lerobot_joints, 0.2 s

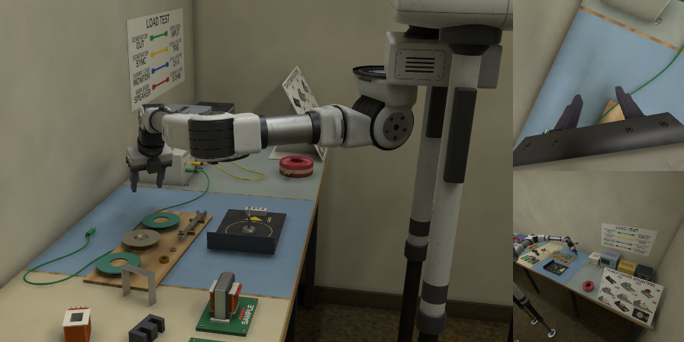R joints -31 89 97 90 -87 -61 -7, 833 -197 77, 23 -31 -92, -80 -61 0, 60. Torso joints 674. Base. Camera 308 1250 640, 15 -93 -33, -99 -16 1
{"j1.pos": -31.5, "j2.pos": 89.3, "j3.pos": 96.8, "j4.pos": 90.0, "j5.pos": -86.9, "j6.pos": -60.6, "j7.pos": -6.7, "grip.pos": 55, "t1.pos": 674.3, "forward.pos": 0.0, "left.pos": 0.0, "turn_left.pos": 0.0}

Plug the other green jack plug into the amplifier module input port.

{"j1.pos": -34.7, "j2.pos": 86.9, "j3.pos": 94.5, "j4.pos": 84.7, "j5.pos": -92.6, "j6.pos": -63.6, "j7.pos": 13.9, "grip.pos": 55, "t1.pos": 674.4, "forward.pos": 0.1, "left.pos": 0.0, "turn_left.pos": 0.0}
